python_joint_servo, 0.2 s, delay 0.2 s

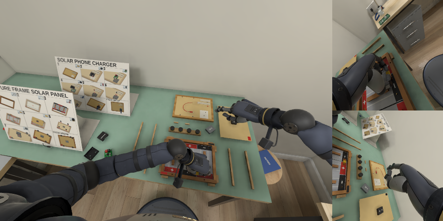R joints 19 66 -32 121 66 -38 -17, 493 -229 190, 33 8 -94, 57 78 27, 0, tips 32 78 94, 29 109 121, 5 40 64, -10 37 59, -22 38 54. L joints 25 13 -69 102 43 -64 -25, 303 -113 16, 0 -1 -100, 6 100 -1, 3, tips 18 -34 106, 19 -58 107, 7 -45 63, -10 -43 56, -22 -41 51. Torso joints 793. Base. Camera 125 8 678, 62 6 -79, 10 -99 0
right.servo_j([0.329, 1.156, -0.550, 2.105, 1.160, -0.671, -0.289])
right.gripper.move(0.000)
right.move_thumb(0.032, 0.078, 0.094)
right.move_index(0.029, 0.109, 0.121)
right.move_middle(0.005, 0.040, 0.064)
right.move_ring(-0.010, 0.037, 0.059)
right.move_little(-0.022, 0.038, 0.054)
left.servo_j([0.433, 0.228, -1.197, 1.783, 0.752, -1.118, -0.436])
left.gripper.move(0.003)
left.move_thumb(0.018, -0.034, 0.106)
left.move_index(0.019, -0.058, 0.107)
left.move_middle(0.007, -0.045, 0.063)
left.move_ring(-0.010, -0.043, 0.056)
left.move_little(-0.022, -0.041, 0.051)
torso.move(0.793)
base.move(0.000, 0.000, 0.000)

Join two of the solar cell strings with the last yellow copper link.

right.move_index(0.028, 0.109, 0.121)
right.move_little(-0.022, 0.038, 0.055)
left.servo_j([0.427, 0.225, -1.201, 1.763, 0.744, -1.102, -0.441])
left.gripper.move(0.000)
left.move_thumb(0.018, -0.038, 0.104)
left.move_index(0.020, -0.052, 0.104)
left.move_little(-0.021, -0.041, 0.051)
